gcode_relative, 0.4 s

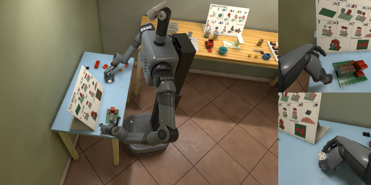R 341 -292 17, -5 61 -79, 99 -4 -9, 17, tips 17 22 123, 25 69 125, 6 44 75, -13 40 66. L 401 185 65, -16 -62 -76, -99 12 12, 45, tips 17 -4 122, 27 -88 123, 6 -44 75, -13 -40 67. Base. Camera 399 868 1328, -18 -59 -79, -98 20 7

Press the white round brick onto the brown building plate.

T1 G91 G1 X0.1 Y0.2 Z7.1 A0.0 B0.0 C0.0 S0.4
T1 M100 (thumb) 0.3 8.7 -1.3
T1 M100 (index) -1.3 -7.6 -1.7
T1 M100 (middle) 0.0 0.0 -1.5
T1 M100 (ring) 0.3 0.1 -1.7
T2 G91 G1 X0.0 Y0.0 Z0.0 A0.0 B0.0 C0.0 S45.4
